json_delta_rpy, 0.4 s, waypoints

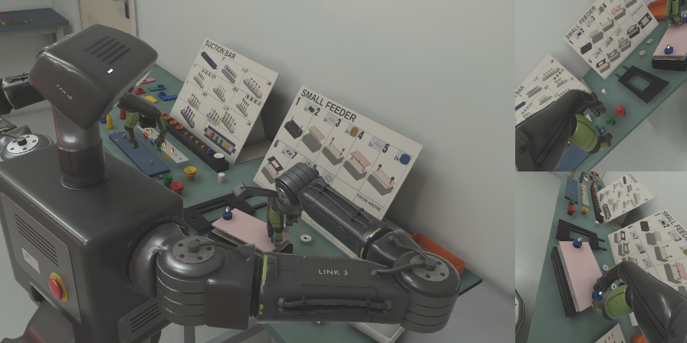R 396 -85 891, 0 1 -100, 70 71 1, 17, tips 15 30 124, 25 59 126, 6 63 126, -10 40 67, -22 39 60. L 378 332 967, 1 0 -100, -91 42 0, 41, tips 15 -19 124, 24 -74 125, 7 -75 125, -10 -40 66, -21 -39 60. Base. Camera -315 -624 1563, 66 56 -50, 67 -74 5

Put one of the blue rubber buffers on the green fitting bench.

{"right": {"position": {"x": -0.2, "y": -0.2, "z": -0.2}, "grip": 0.00, "thumb": {"thumb_x": 1.0, "thumb_y": 8.1, "thumb_z": -1.5}, "index": {"index_x": -1.1, "index_y": -2.3, "index_z": -1.6}, "middle": {"middle_x": 0.0, "middle_y": -5.3, "middle_z": -1.3}, "ring": {"ring_x": 0.0, "ring_y": 0.0, "ring_z": -4.8}, "little": {"little_x": 0.7, "little_y": 0.0, "little_z": -4.1}}, "left": {"position": {"x": -0.1, "y": -0.1, "z": 0.1}, "grip": 0.43, "thumb": {"thumb_x": 0.1, "thumb_y": 0.5, "thumb_z": 0.1}, "index": {"index_x": 0.0, "index_y": -0.1, "index_z": 0.0}, "ring": {"ring_x": -0.1, "ring_y": -0.5, "ring_z": -0.2}, "little": {"little_x": 0.6, "little_y": -0.2, "little_z": -0.6}}, "base": {"forward": 0.1, "left": 0.1, "turn_left": 0.0}}
